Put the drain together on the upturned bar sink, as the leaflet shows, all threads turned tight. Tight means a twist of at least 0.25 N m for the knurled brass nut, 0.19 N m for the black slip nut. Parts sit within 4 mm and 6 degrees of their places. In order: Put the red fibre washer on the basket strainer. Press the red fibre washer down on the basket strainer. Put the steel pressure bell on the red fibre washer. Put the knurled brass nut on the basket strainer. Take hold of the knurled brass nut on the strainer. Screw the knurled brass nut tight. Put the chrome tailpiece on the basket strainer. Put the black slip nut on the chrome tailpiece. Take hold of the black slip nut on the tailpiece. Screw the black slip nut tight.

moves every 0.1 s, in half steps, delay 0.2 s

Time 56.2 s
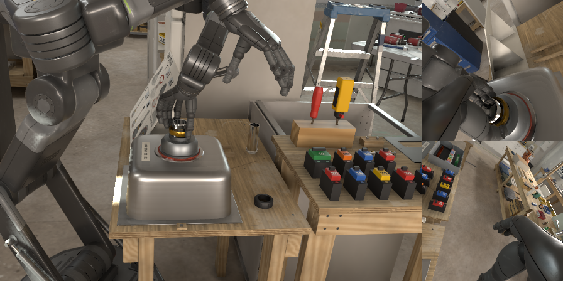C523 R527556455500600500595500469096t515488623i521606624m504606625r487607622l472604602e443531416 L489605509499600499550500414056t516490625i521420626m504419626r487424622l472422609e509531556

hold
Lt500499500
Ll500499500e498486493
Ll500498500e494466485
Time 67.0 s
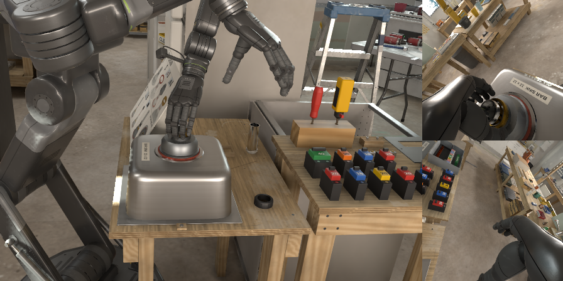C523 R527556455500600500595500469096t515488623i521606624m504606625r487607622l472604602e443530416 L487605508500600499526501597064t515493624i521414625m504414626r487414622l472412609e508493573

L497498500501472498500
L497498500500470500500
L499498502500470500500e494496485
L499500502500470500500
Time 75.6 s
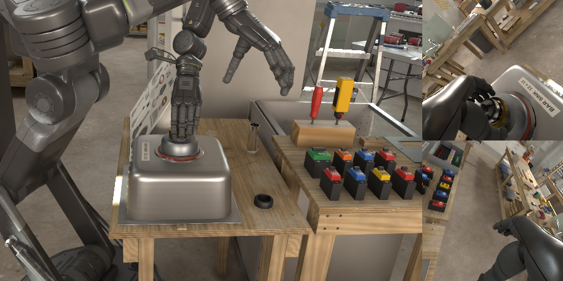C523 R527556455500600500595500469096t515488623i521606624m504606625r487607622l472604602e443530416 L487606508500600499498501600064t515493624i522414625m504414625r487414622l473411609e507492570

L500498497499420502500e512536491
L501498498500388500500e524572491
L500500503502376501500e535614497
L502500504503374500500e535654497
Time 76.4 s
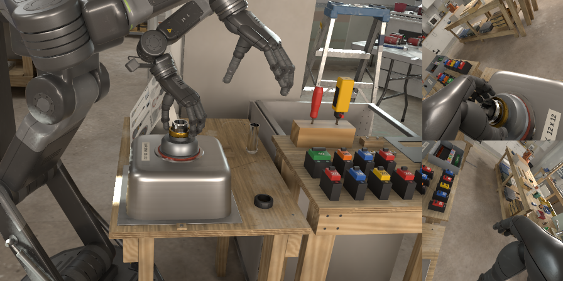C523 R527556455500600500595500469096t515488623i521606624m504606625r487607622l472604602e443530416 L488606507500600500408500540064t515493624i521414625m504414625r487414622l473411609e513520567

L498498499500506497500t500501500i500505500m500505500r500505500l499502499
L499498502500562500500i499500500m500502500r500505500l500501500
L498498503500600500500t500495500i499502500m500501500r500504500l500502500e527470576
L494498505499620502500t500487499i500504500e529490610
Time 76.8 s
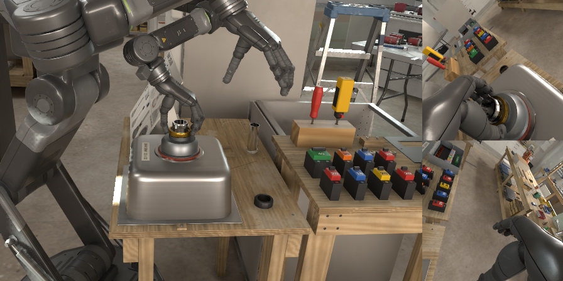C523 R527556454500600500595500469096t515488623i521606624m504606625r487607622l472604602e443531416 L488606508500600500400500502054t515488625i522419625m504419625r487420622l472421609e512532564

L494498505497628500500t501484498i500508499m501504499
L496498505497626500500t500487498
L496498505498624499500t500487498i500510499m501508499r500503500l500502500e507424576
L498498503497618500500
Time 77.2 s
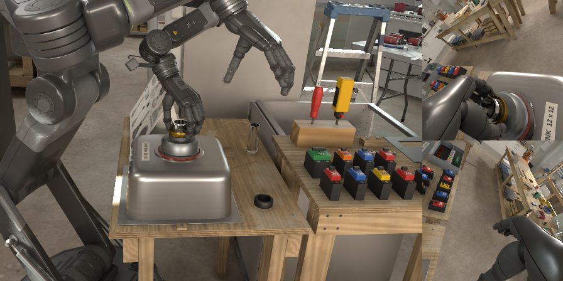C523 R527556455500600500595500469096t515488623i521606624m504606625r487607622l472604602e443531416 L487606508499600501426499567051t516485624i521420626m504419625r487424622l472422609e517528581

L496498502497612500500r500502500e485384483
L498498503497604500500
L498496503500594500500
L498496503499586502500e456418403
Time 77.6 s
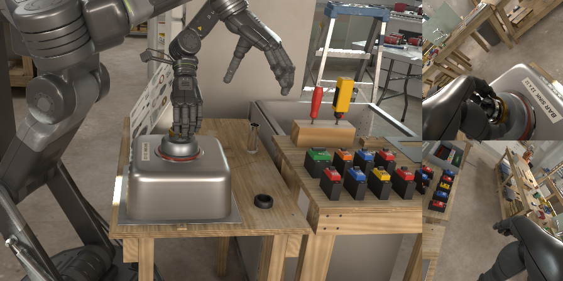C523 R527556455500600500595500469096t515488623i521606624m504606625r487607622l472604602e443530416 L487606508500600500497500600051t515486624i521421625m504420626r487426622l472424609e516512589

L498496503499582502500e469462429
L496496505499596502500t499484498i499507499m500505499e486500452
L498496506499610502500e499530462
L498496506500624500500e509554469
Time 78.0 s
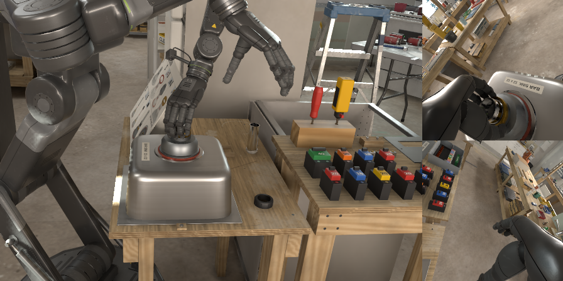C523 R527556455500600500595500469096t515488623i521606624m504606625r487607622l472604602e443530416 L487606509501600499554501584051t516487624i521422625m504421626r487426622l472424609e509495573

L499498504500626500500e515580471
L500498503500626500500e513592470
L500498503500624500500e507598465
L500496503500624500500e499598459
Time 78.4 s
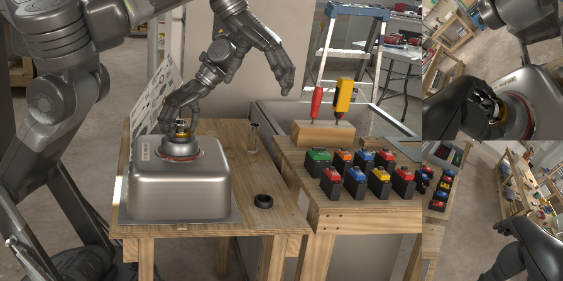C523 R527556455500600500595500469096t515488623i521606624m504606625r487607622l472604602e443530416 L488606509500600498598501522051t515487624i521422625m504421626r487426622l472424609e510504566

L502498501500624500500e490596457
L500498500500610500500e487580465
L498498496500592500500t491487498i501508499m501506498r500502499e485564473
L492496494499558502500t488490498i500505499r501504499
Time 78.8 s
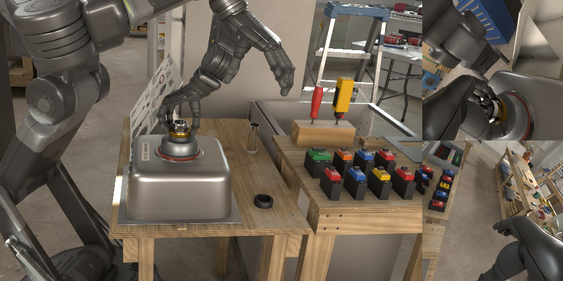C523 R527556455500600500595500469096t515488623i521606624m504606625r487607622l472604602e443531416 L489606510499600500583501444049t521485624i520422625m503420626r487426622l472424609e510521559

L489498494499528502500t485492499i500503500e493520490
Lt485493499r501503500e496508495
Lt486494499i500502500m501505499
Lt487494499
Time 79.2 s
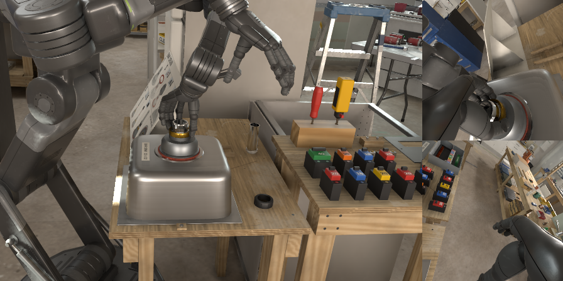C523 R527556455500600500595500469096t515488623i521606624m504606625r487607622l472604602e443530416 L490606510500600501552501415045t524482624i521424625m504421625r487426622l472424609e509529556

L488498496t493496500i500501500m500503500r501502499
Lt499499500i499500500m500501500r500501500
Lt500501500i500499500m500499500r500499500l500499500
Li500498500m500499500r500498500l500498500
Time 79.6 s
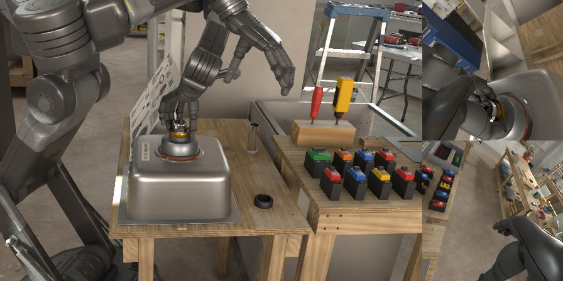C523 R527556455500600500595500469096t515488623i521606624m504606625r487607622l472604602e443530416 L490606510500600501551501414046t524483625i521424625m504420625r487425622l472424609e509530556

Lt498502500i500498500m500498500r500497500l500497500
Lt498502500i500498500m500497500r500497500l500497500
Lt495508500i500492500m500493500r500490500l500490500
L496498502t492511500i500489500m500492500r500488500l500489499
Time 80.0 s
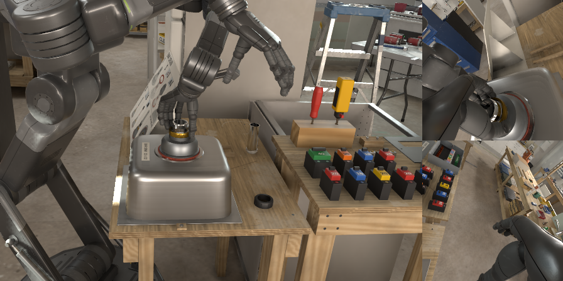C523 R527556454500600500595500469096t515488623i521606624m504606625r487607622l472604602e443530416 L489606509499600500551501414051t526486625i521421625m504418625r487423622l472422609e508530555

Lt491509500i500492500m500496500r500491500
Lt494503500i500497500
L499490502l500498500
L498468503i500501500e506500512
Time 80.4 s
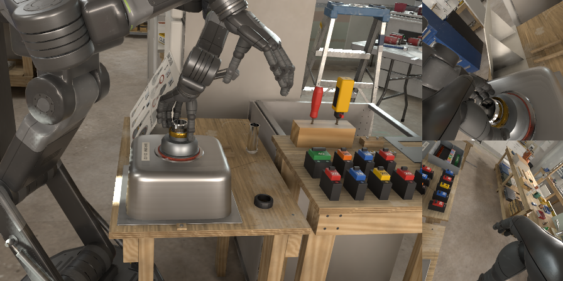C523 R527556455500600500595500469096t515488623i521606624m504606625r487607622l472604602e443530416 L489606509499600500551501414070t517496625i521411625m504411625r487412622l472411609e508530555

L503448510498496499500t500496500i500504500m500504500r500504500l501505501e511504521
L515448524498484499500i500505500m500505500e520504540
L534460544500468500500i500505500m500505500r500505500e527496566
L557484571502448501500t500497500
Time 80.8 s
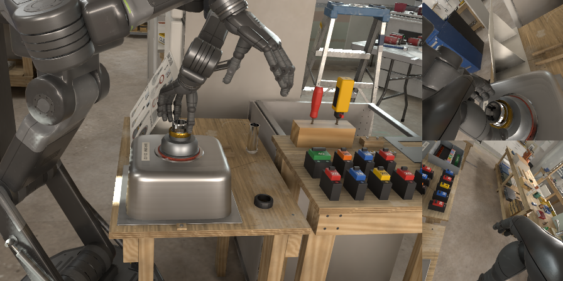C523 R527556455500600500595500469096t515488623i521606624m504606625r487607622l472604602e443531416 L489600510499600500552500415065t515494625i521414625m504414625r487413622l473413610e510530558

L570500589502434501500t500499500i500501500m500501500
L577514600500422500500t500491500i500504500m500503500
L577522600500414500500t499498500i500501500m500501500
L576528598500408500500t500495500i500503500m500502500
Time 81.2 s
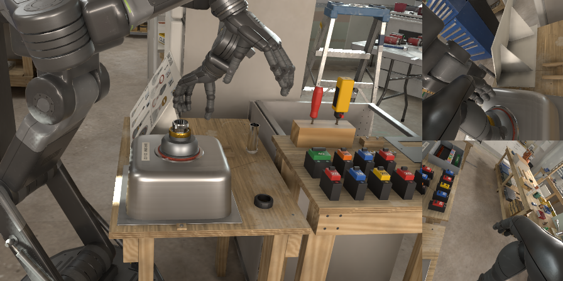C523 R527556455500600500595500469096t515488623i521606624m504606625r487607622l472604602e443530416 L500597523499600500578501438059t516491625i521417625m504417625r487417622l473415610e515530575

L573530596502406501500t500502500i500499500m500499500
L572530593501406498500
L572532593501404498500i500498500
L574534591501404498500
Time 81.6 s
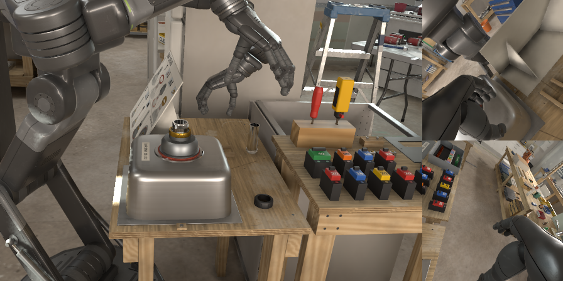C523 R527556455500600500595500469096t515488623i521606624m504606625r487607622l472604602e443530416 L515603542499600500600501494053t515487625i521419625m504418626r487417622l473415610e517532602

L572536593500406500500
L576538595500410500500
L574538594500416500500
L574538591500422500500
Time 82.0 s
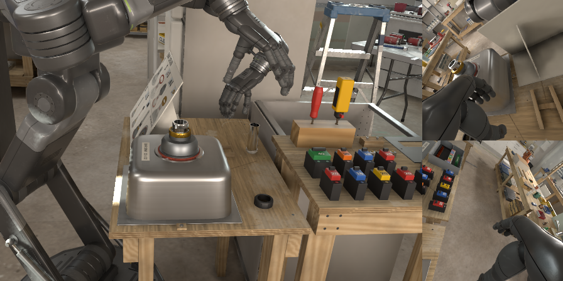C523 R527556455500600500595500469096t515488623i521606624m504606625r487607622l472604602e443530416 L529610560499600500583501555056t515488625i521418625m504418626r487417622l473415610e510535625

L565536583501434498500
L553530568501452498500
L536518545500470497500
L517508523
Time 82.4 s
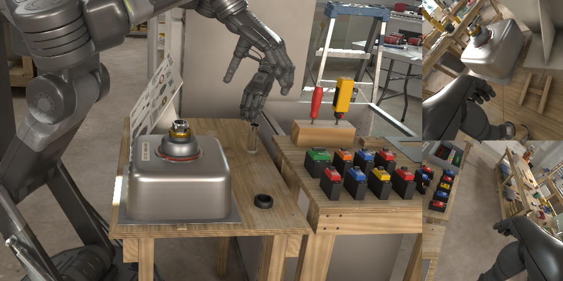C523 R527556455500600500595500469096t515488623i521606624m504606625r487607622l472604602e443530416 L543618577499600500547501588056t515488625i521418625m504418626r487417622l473415610e502538638

hold
L497498498500500500500
hold
L497498498
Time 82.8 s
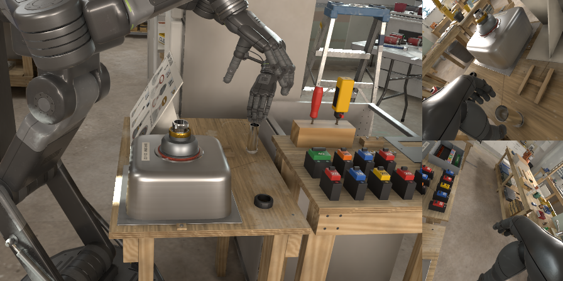C523 R527556455500600500595500469096t515488623i521606624m504606625r487607622l472604602e443530416 L546620582500600499539501592056t515488625i521418625m504418626r487417622l473415610e501539640

L498514499
L498534499503500500500
L497550498
L498554499501500498500
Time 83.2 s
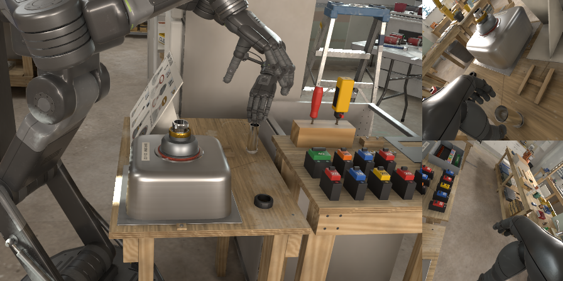C523 R527556455500600500595500469096t515488623i521606624m504606625r487607622l472604602e443530416 L546621582499600499538501592056t515488625i521418625m504418626r487417622l473415610e501539640

L498548499
L498538499
L498522499
L497508500
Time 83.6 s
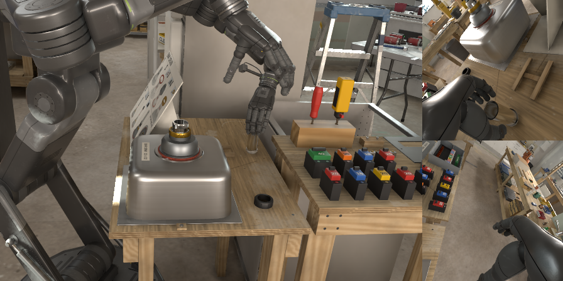C523 R527556455500600500595500469096t515488623i521606624m504606625r487607622l472604602e443530416 L546631581500600500538500592056t515488625i521418625m504418626r487417622l473415610e502545636

hold
Lt500499500i500502500m500502500r500502500
Lt500493500i500507500m500508500r500507500l500506500
Lt500488500i500512500m500512500r500512500l500510500
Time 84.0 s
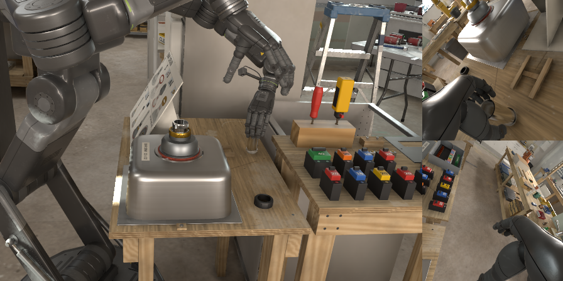C523 R527556455500600500595500469096t515488623i521606624m504606625r487607622l472604602e443530416 L546634581500600500538500592055t515488625i521418625m504418626r487417622l473415610e502546635

Lt500489500i500512500m500512500r500512500l499510499
Lt500489500i500511500m500506500r500511500l499509499
Lt500496500i500506500m500506500l500505500
Lt500498499i500501499m500502499r500506500l500507500
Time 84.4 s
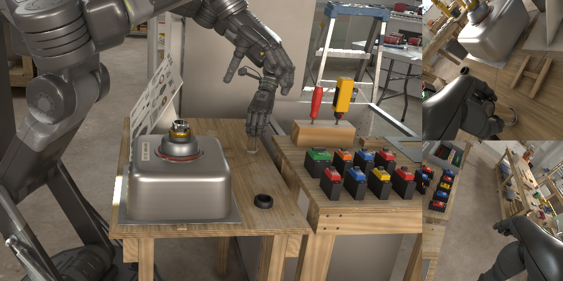C523 R527556455500600500595500469096t515488623i521606624m504606625r487607622l472604602e443530416 L546634581500600500538500592032t515477625i521430626m504431626r487430622l472426609e502546635

Lt501490497i499505498m500503498l500506500
Lt501481494i499508497m500504498
Lt502479494i500510497m500505498
Lt501480494i500512497m500508498l500501500
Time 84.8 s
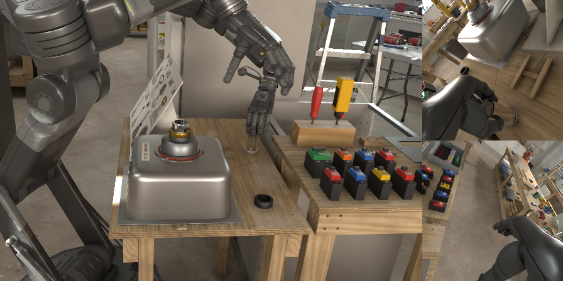C523 R527556455500600500595500469096t515488623i521606624m504606625r487607622l472604602e443530416 L546634581500600500538500592028t515475624i521432625m504432625r487437622l472434609e502546635

Lr500501500l500502500
hold
hold
hold
hold
